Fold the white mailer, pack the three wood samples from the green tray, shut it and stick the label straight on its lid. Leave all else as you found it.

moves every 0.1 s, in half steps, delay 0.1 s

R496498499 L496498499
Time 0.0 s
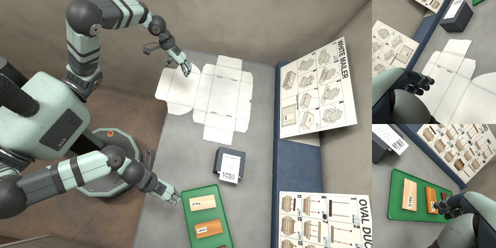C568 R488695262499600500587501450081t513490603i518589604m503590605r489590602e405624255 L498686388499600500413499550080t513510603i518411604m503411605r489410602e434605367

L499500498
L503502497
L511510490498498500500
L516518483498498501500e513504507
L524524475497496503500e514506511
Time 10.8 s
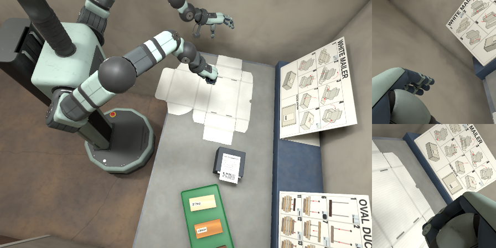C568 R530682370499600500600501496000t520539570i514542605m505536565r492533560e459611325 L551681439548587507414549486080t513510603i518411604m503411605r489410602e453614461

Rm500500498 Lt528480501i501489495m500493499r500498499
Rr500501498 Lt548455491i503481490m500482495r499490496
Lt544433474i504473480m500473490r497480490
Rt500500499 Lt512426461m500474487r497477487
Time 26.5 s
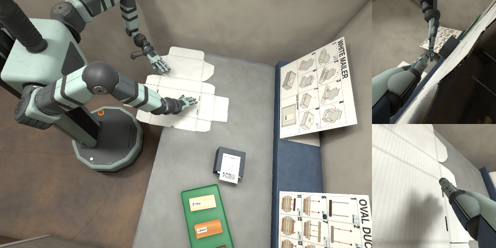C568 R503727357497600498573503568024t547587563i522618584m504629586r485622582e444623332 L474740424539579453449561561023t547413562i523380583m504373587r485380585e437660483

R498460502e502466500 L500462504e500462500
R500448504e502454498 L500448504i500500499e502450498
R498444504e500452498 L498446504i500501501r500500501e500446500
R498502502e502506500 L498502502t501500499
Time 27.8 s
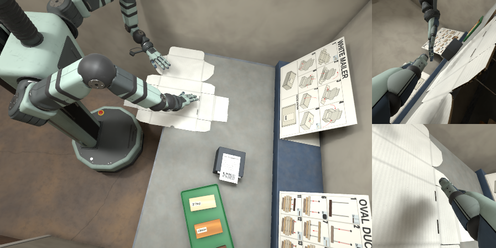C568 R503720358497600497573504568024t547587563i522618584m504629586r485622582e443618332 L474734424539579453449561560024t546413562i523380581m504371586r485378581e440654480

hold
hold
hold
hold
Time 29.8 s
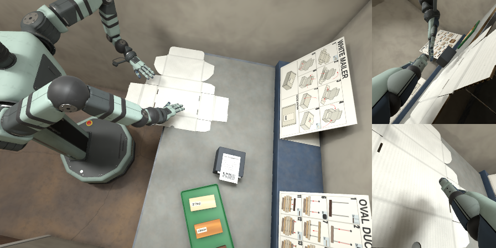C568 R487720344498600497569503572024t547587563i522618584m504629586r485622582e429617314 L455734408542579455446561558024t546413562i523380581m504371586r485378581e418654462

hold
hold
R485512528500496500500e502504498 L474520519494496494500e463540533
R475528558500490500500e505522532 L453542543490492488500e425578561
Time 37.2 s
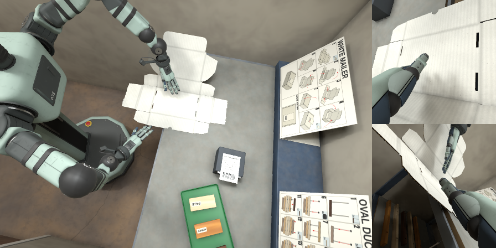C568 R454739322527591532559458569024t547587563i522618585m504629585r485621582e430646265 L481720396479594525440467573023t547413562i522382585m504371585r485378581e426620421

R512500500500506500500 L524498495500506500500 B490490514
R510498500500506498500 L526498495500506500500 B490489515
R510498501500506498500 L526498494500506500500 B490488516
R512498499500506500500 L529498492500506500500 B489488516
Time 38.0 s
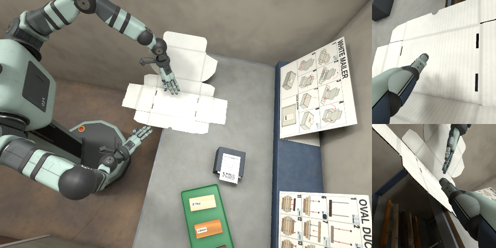C568 R453739322527591533558458569024t547587563i522618585m504629585r485621582e430646264 L481720396479594526440467573023t547413562i522382585m504371585r485378581e417628413

R508498501500506500500 L518500498 B493492511
R506500501 L516500498500504500500 B494493509
R504498501500502500500 L510498497 B495495507
L504498499 B497497505
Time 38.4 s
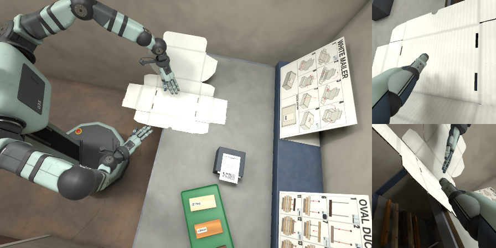C568 R454739322527591532559458569024t547587563i522618585m504629585r485621582e430646264 L481720396479594526440467573023t547413562i522382585m504371585r485378581e415632410

R498498502
hold
hold
hold
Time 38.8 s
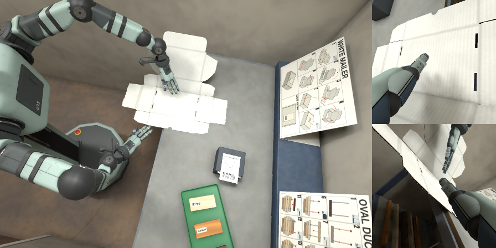C568 R453739322527591532558458570024t547587563i522618585m504629585r485621582e430646264 L481720396479594526440467572023t547413562i522382585m504371585r485378581e414632410

hold
R496504501 L496504499
R488532502500502500500 L491536491500502500500
R481564505500504500500 L489566482500504500500
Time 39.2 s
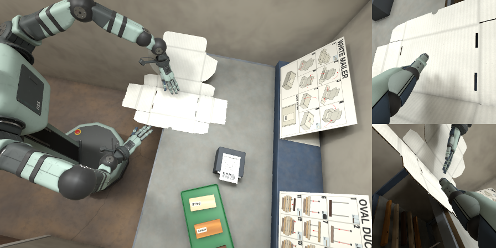C568 R453740322527591532558458570024t547587563i522618585m504629585r485621582e431649264 L481721396479594526440467572023t547413562i522382585m504371585r485378581e415633410

R485586504500504500500 L490564486
R495586507 L495540495
R507554532 L496526501
R517516559 L494528501500500500500m499501501
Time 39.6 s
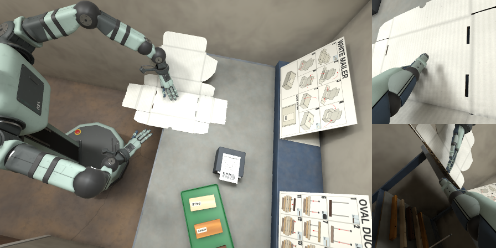C568 R451756324527591532560458568024t547587563i522618585m504629585r485621582e432665268 L480732394480595526441467574024t547413562i522382585m505370584r485378581e416639409

R524482563 L496526501
R525462545
R516450515498500502500 Li500498497
R507444495498500502500 L494518497i500498496m497504506
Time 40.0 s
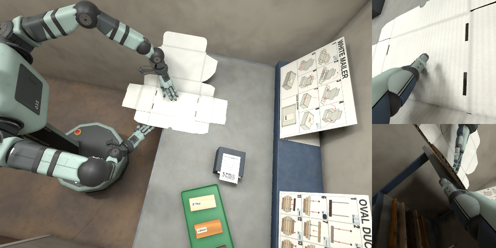C568 R455752335527591531560458568023t547587563i522618585m504629586r485621582e434658274 L480733394483596523440471575025t547413562i523381584m505368582r485378581e416640411

R513438496493500505500 Lm497505507
R523432510491500509500 Li500498497m497505506
R530432525488502512500 Li500499497m498508509
R535436536486504514500 Li501499497
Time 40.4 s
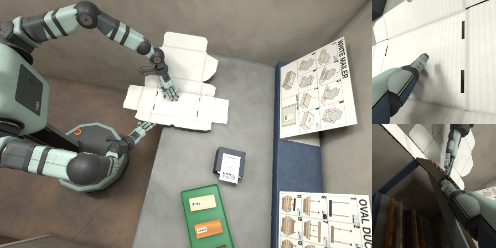C568 R458740334523594526562465570021t547587563i522617586m503626589r485621582e433640276 L480733393484596523439472574027t547413562i521379581m503366580r485378581e416640411

R536444550484508514500i501505494m501504495 Li501502501m500508509
R533454562484510514500i501506492 Li502500498
R525468571486510514500i503509489m502506493 Li502503500m501508510
R520482578486510512500i504512486m502508491 Li504500497m503509511
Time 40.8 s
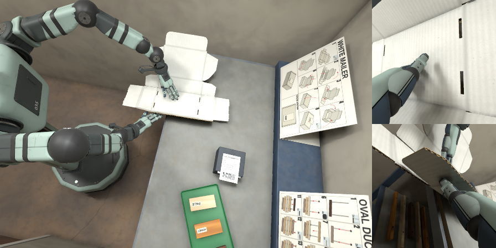C568 R463732342513598513569481570017t547587563i519611591m502623592r485621582e429626291 L481732394485597521438474574027t547413562i518379581m499367580r485378581e416640412

R516496579488510512500i505512486m503510490 Li507500497
R511504573488510512500i505512484m503511488 Li506500498m510509512
R502510541490506511500i503506490m503508491 Li501501502m510510512
R496500512 Li499500502m511511513
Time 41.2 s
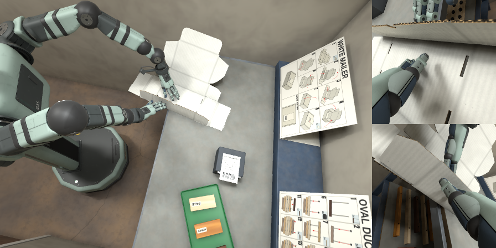C568 R466732355505600504576494565026t547587563i523622579m502630584r485621582e427625305 L481734394484596522438472573026t547413562i524379578m496368581r485378581e416640411

R490478474m505503496 Li499501503m511512513
R488454445500496498500i499499503m505502497 Li499501503m512513514
R500442439499490494500i498497505 Lm513513514
R518442450499482492500i498497505m502501499e486466437 L484512497i500500501m513514515
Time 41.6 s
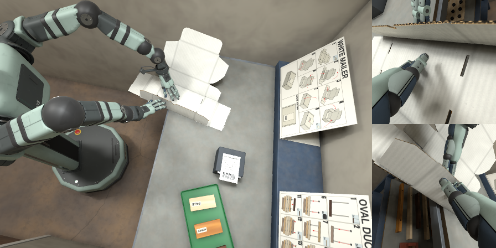C568 R464726348505600503575494565028t547587563i524623577m505632581r485621582e424617297 L481733394484596523438472573025t547413562i522380581m497369582r485378581e416640410

R539454470498476488500i499498503m500500501 L486492498m514515515
R553466488499472484500m498496505 L482468499i500500499m514515514
R557472499499470482500m497496505 L458450511m511514511
R557472501499470482500m498497504 L431442523m506507505
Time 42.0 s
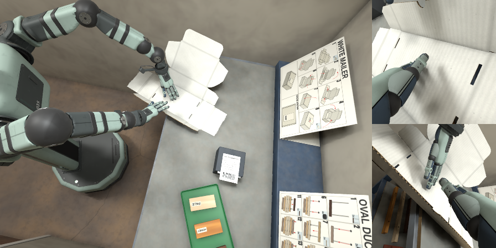C568 R473717343514599504562488578026t547587563i522621581m505631583r485621582e424616290 L479729394481595524440469574019t547413562i522380582m510381595r485378581e414633411

R555470501499470482500 L417438527m495493495
R554470503499470482500 L415440527m494490492
R557472501499470482500 L415446527498500498500i500500501m493491493
R559474501499470482500 L413454527495498495500m495494493
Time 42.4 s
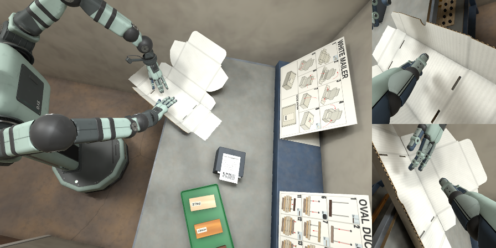C568 R486711344526596507541482589025t547587563i522621581m504629586r485621582e426619288 L462717400480595526440468573022t547413562i522380581m508376591r485378581e403615418

R559474501499472482500 L409470524487494490500e428456568
R552474502499474484500 L407488524480492483500m499500499e424476585
R532482501500482490500 L412504520475490478500m500501500
L421512516475488478500i500500499m500497496
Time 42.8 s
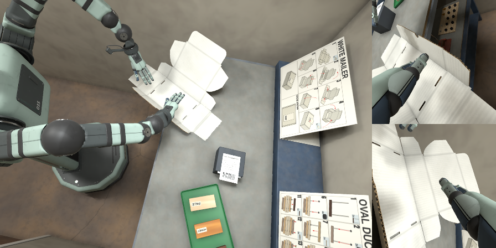C568 R498706344535593512521480596025t547587563i522621581m504629586r485621582e429624287 L444712404489598515434482573023t547413562i522380582m504374590r485378581e387608434

L425518512475488478500
L433518512477490480500m500496495
L457512505484494487500
L484504501m500501500
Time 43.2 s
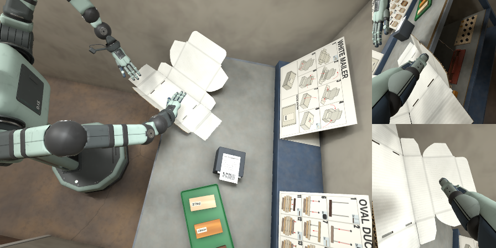C568 R498706344536593513519479596025t547587563i522621581m504629586r485621582e429625287 L430716406504600496428505569023t547413562i522380581m504374589r485378581e374614449

Li500500501m500497496
L500498498502500500500
L498498498m500496495
hold
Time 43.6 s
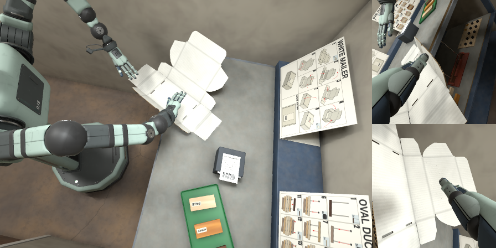C568 R499706344535593513519479596025t547587563i522621581m504629586r485621582e429625287 L430716406505600496428506569023t547413562i522380582m504374589r485378581e374614449

R496498499500500498500
Li500500499m500501500
L498498498m500497496
L499498496
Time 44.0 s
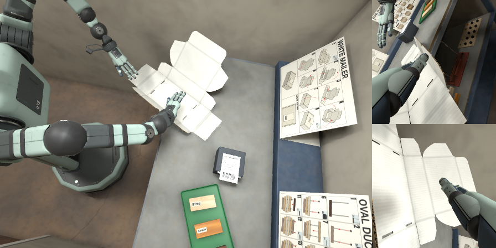C568 R498706344536592513519479596025t547587563i522621581m504629586r485621582e429625287 L430716406505600496428506569022t547413562i522380582m504375591r485378581e374614449

hold
Lm500497496
Li500500501
Lm500501500
Rt503498500i500499501 Lm500497497
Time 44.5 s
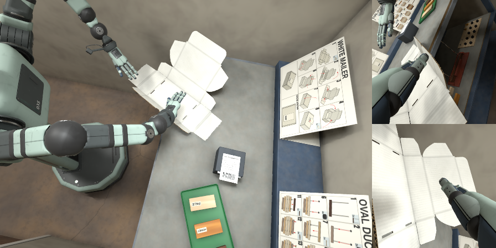C568 R498706344536592513519479596025t547587563i522621581m504629586r485621582e429625287 L430716406505600496428506569023t547413562i522380581m504374589r485378581e374614449

Rt520482507i499497503m500497501
Rt525454522i497493506m500492504r501497502
Rt507427531i496492507m500489503r503494504 Li500500499m500500499
Rt469413526i497493505m500487502r503494503 Lm500500499
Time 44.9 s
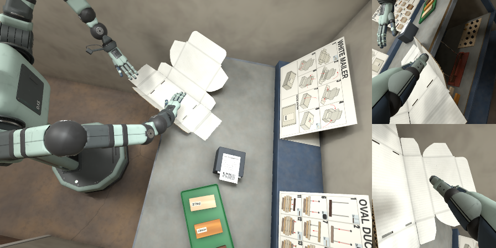C568 R498706344536592513519479596047t569559577i520615586m504623589r486619584e429625287 L430716406505600496428506569024t547413562i522380582m504372587r485378581e374614449

Rt444424506i498496503r503494503 Lm500500499
Rt455456496m500495500r502495502 Lm500497496
Rt475478490r501497501 Lm500497496
Rt491491494
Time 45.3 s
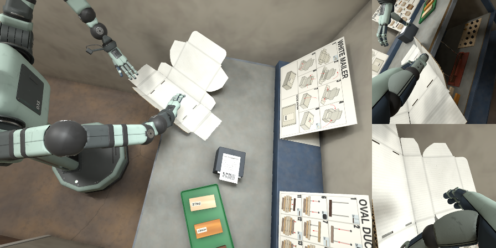C568 R498706344536592513519479596081t519475594i518610590m504611591r490611588e429625287 L430716406505600496428506569023t547413562i522380581m504374589r485378581e374614449

Rt496496496 Li500500501
Rt498499498
B504505493
B512517479
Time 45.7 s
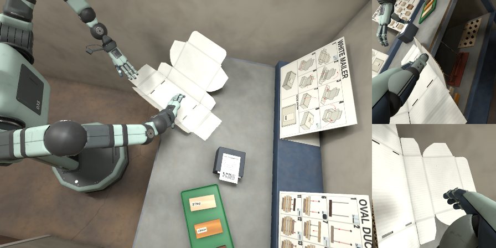C568 R498706344536592513519479596081t513469589i518610590m504611591r490611588e429625287 L430716406505600496428506569023t547413562i522380582m504374589r485378581e375614450

B521529463
Li500500499 B525535455
R503502510 B524533458
B516523471
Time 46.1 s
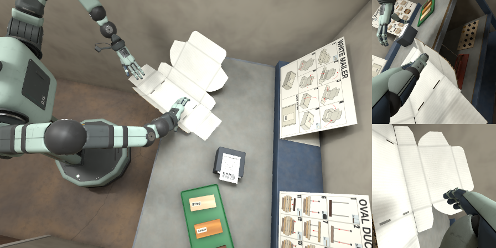C568 R505706340537592509529479593081t513469589i518610590m504611591r490611588e430625291 L443716409504600495435506576023t547413562i522380582m504374589r485378581e395614458

hold
hold
hold
Li500500501
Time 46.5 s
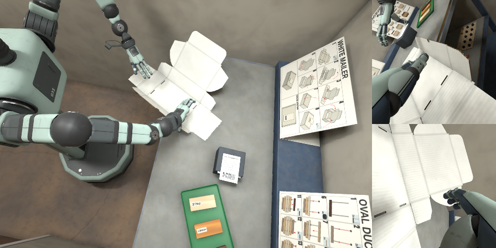C568 R506705338538592508532479592081t513469589i518610590m504611591r490611588e429624291 L447716408504600495438506578023t547413562i522380581m504374589r485378581e398613459

hold
hold
hold
hold
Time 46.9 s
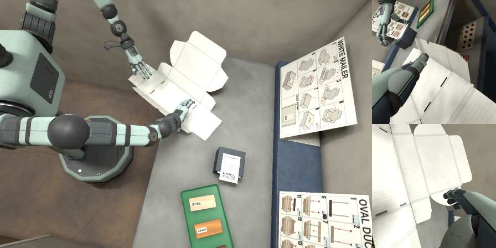C568 R507706339537592508532479592081t513469589i518610590m504611591r490611588e430625292 L448716409504600495438506578023t547413562i522380582m504374589r485378581e398614460

Li500500499
hold
R496500500t500501501i500499501m499499501r500499501
R470508509502510498500t500504504i500495504m499495504r500496504 L508498504
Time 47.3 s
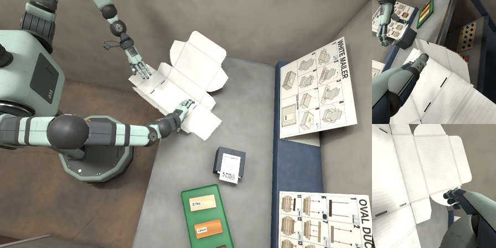C568 R507706338538592508532479592081t513469589i518610590m504611591r490611588e430625292 L447716409504600495438506578023t547413562i522380581m504374589r485378581e398614460

R436518521506524496500t500507506i500492506m500492506r500492506 L516494508498502498500
R411524526508532496500t500510508i500490508m500490508r500490508 L520492512
R407526528508534496500t500509506i500489508m500489508r500489508 L520492512i500500501
R411528528506534496500t500506504i500489507m500489507r500489507 L522492512498502500500
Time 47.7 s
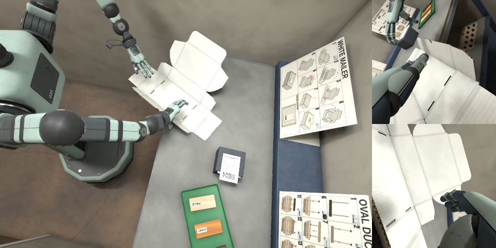C568 R494710343541591505547474584081t512477597i518601597m503602598r490602595e426617294 L451715411505600494439508579023t547413562i522380581m504374589r485378581e399614460

R417532528506532494500t500504502i500489506m500489506r500489506 L524492512
R447548533506524496500t500504502i500489504m500489503r500489503 L524494512498502498500
R485564540504514498500t500506504i500489503m500489502r500489502 L522494510
R509564536t500507503i500490501m500489500r500489500 L524496510498502498500
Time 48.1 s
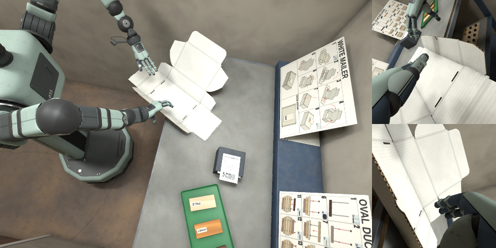C568 R480718350544590501562469572081t513484600i518587605m503587605r490587602e429621302 L456714414506600493440509579023t547413562i522380582m504374589r485378581e399616460

R518552526t500504501m500495500r500495500 L524496512i500500499
R512530514t500501501i500495500m500495500r500495500 L522496512
Rt500503501i500495500m500495500r500495500 L522496510500502498500
R504494506494502504500i500495500m500495500r500495500 L522498510498502498500
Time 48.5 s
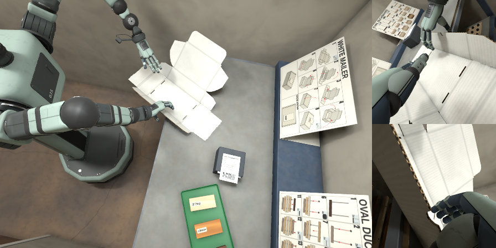C568 R483728355544590500563469572077t513489603i518578605m503579605r490579602e433628306 L461713416506599492440510580023t547413562i522380581m504374589r485378581e401617460

R512490514488502512500i500495500m500495500r500495500 L522500510498502498500
R516490518482500516500t500505501i500495500m500495500r500495500 L524500512498502498500
R512492512478500518500t500508501i500495500m500495500r500495500 L524502512498502498500
R510494508476500520500i500495500m500495500r500495500 L522502512
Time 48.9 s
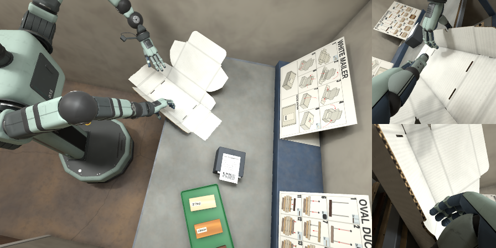C568 R486727357536593491565482574065t513494604i518571605m503572605r490572602e431625312 L467714419507599490442512581023t547413562i522380581m504374589r485378581e403620460

R508494508478500520500t500506500i500495500m500495500r500495500 L522502510498502498500
R508496510478500520500t500499500i500495500m500495500r500495500 L522502510
R508498508478502520500i500495500m500495500r500495500 L522504510
R494498494486512514500i500495500m500495500r500495500 L522506512498502498500
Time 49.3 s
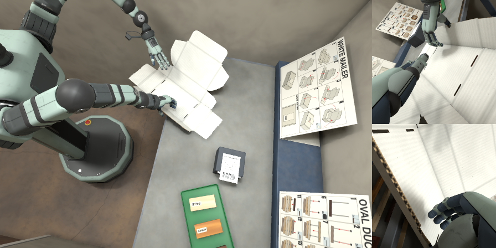C568 R487726359523594475566504575054t512499604i517565605m503566605r490566602e429624320 L472715421508599489443514581023t547413562i522380581m504374589r485378581e406623460

R478498476494526506500i500495500m500495500r500495500 L522506512
R469498463498536500500i500495500m500495500r500495500 L522504510
R467498461500538500500i500495500m500495500r500495500e496492498 L522504508500502498500
R467498463502538500500i500495500m500495500r500495500 L522506510498502498500
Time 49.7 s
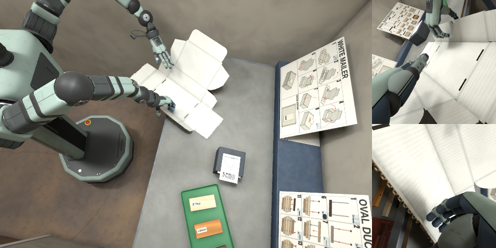C568 R483726354513594468579510560049t512497604i517559605m503560605r490559602e427622321 L477716424508599488444515582023t547413562i522380581m504374589r485378581e409626460

R473498465500536500500i501500500m500495500r500495500 L522506510
R489500470500532500500i500502500m500498500r500495500 L522506512498500498500
R509500472500526500500t500508501i500496499m500499499r500495500 L522506512498502498500
R523500470500522500500t500509501 L522506510
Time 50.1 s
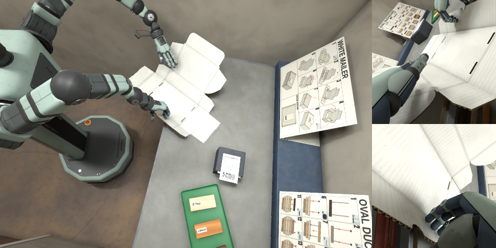C568 R479726348504594466591510540046t513497605i518558605m504555605r490553602e427622321 L482718427509599486445517582023t547413562i522380581m504374589r485378581e412631460

R529500471500522500500i500495499 L522504508
R527500473500522500500i500497499m500499500 L522504510498502498500
R524498474500522500500t500503500i500498500 L522506512
R516504482500514500500t500503500i500498500m500498500r500499500 L514504508i500500501
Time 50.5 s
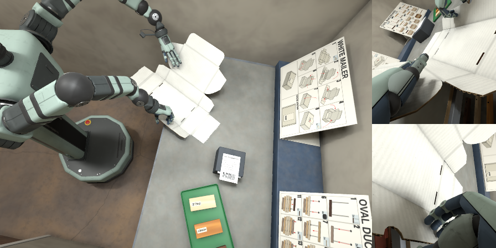C568 R485726342499594466596510525035t513506605i518552604m504555604r490551602e429624321 L487719429510598485447518583023t547413562i522380581m504374589r485378581e414636459

R506510492t500505500i500497500m500498500
R500510496t500507499i500495499m500496500
Rt501509499i500494499m500495500r500499500
Rt501514498i499490498m500491499
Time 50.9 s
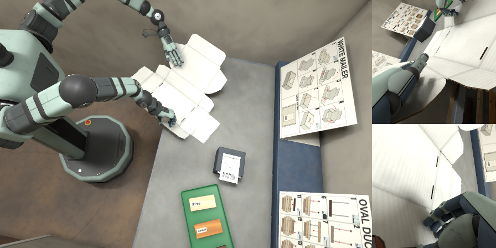C568 R487727341497594466597510520029t512509605i518548604m504552604r490550602e429626321 L488720430510598485447518583023t547413562i522380582m504374589r485378581e415636459

Rt502515498i499490498m500491499r500498499
Rt502517498i499490498m500491499
Rt503518497i500491497m500492498
R496502496 L496498498
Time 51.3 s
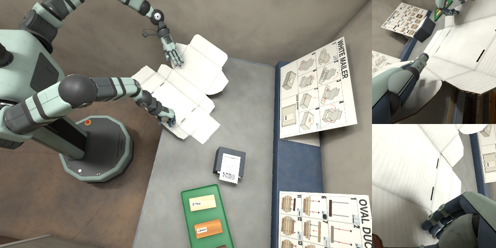C568 R487727341498594466597510521022t510510605i517542604m503547605r490548601e429626321 L488720430510598485447518583023t547413562i522380582m504374589r485378581e415636459

R496498496t504514498i500501500m500500499r499505501 L478494502
R496494498t503506500i500513502m500511501r500510501 L458490505
R498494498t503501500i500524502m499522501r500518501 L448486507
R496492498i501519501m500518500r500514500 L446486507
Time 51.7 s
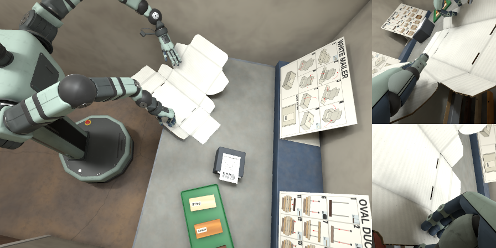C568 R487726341498594466597510521022t511514604i518547605m503551605r490555602e429625321 L483719431510598485447518583023t547413562i522380582m504374589r485378581e410632462

R492466498502494496500t502497500i500516499m501513499r500509500 L446486505i500500499m500501500
R486440500504488492500t500498500i500507499m501504499 L446488505m500497496e464480519
R480446500506478486500m500501500 L446488503e464482517
R474468502510472484500 L444490501502502500500e466480513
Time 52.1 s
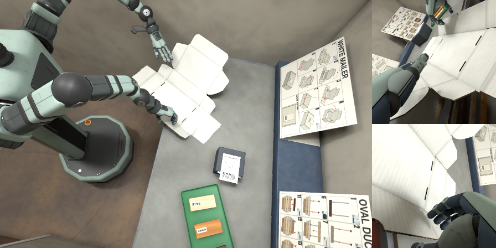C568 R485719341503595468596506526042t513512604i518567605m503567605r490567602e425617317 L472716433510598484447519583022t547413562i522380581m504375590r485378581e402627466

R474486500510470482500 L446494499502502502500m500497496e470480509
R474490500510470482500 L448496495504500502500e472480507
R472494499510470482500 L448498493504500502500m500501500
R472492499512470482500 L446500493504502502500m500497497
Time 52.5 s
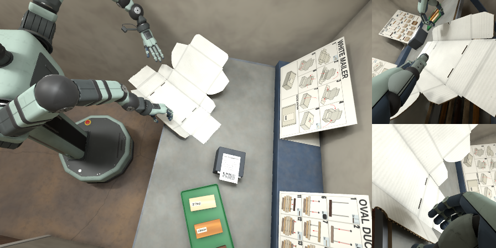C568 R481715342521595477588492547043t513511604i518567605m503567605r490567602e424613309 L462715433510599486447517583023t547413562i522380581m504374589r485378581e395622468

R472494499512470482500 L444502491504502504500
R474494500510468482500 L446502489504500504500
R474496500510468482500 L446502487504500504500m500500499
R476496498510472482500 L450502489504502502500m500500499
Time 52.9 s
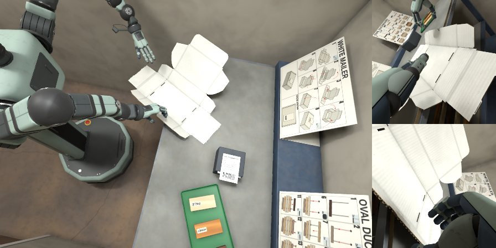C568 R476714343537592491574477564043t513511604i518567605m503567605r490567602e424613297 L450716431508599489447514584024t547413562i522380581m504372587r485378581e390618468

R484496498508482488500 L468500493504502502500m500500499
Lm500497496
Lm500497496
L498500500
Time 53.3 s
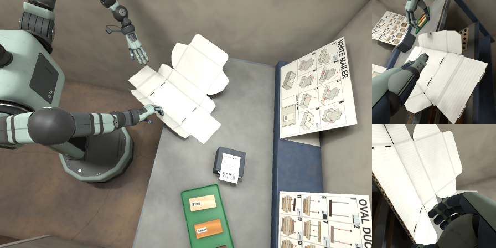C568 R474714343544590499565469570043t513511604i518567605m503567605r490567602e425615292 L445716430506599491448511584023t547413562i522380581m504374589r485378581e389616467

R498502500t500502500i500499500m500499500r500498500
R502524502t500501500r500496500
R510548508t500508499i500496500m500498500r500495500
R522556520t500501500i500499500m500499500r500499500
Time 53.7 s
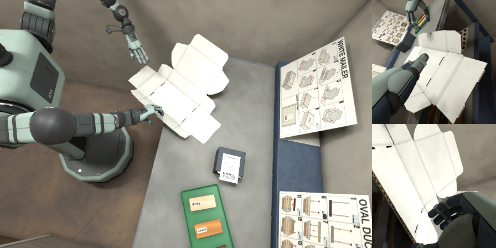C568 R474717343544590499565469570041t513513604i518566605m503566605r490564602e428620293 L445716430506599490448511584023t547413562i522380581m504374589r485378581e389616467

R527550531t500503500i500497500m500496500r500497500
R527542533t500503501i500496501m500496501r500495500
R522534526m500496500
R512518514t500504500i500496500m500495500
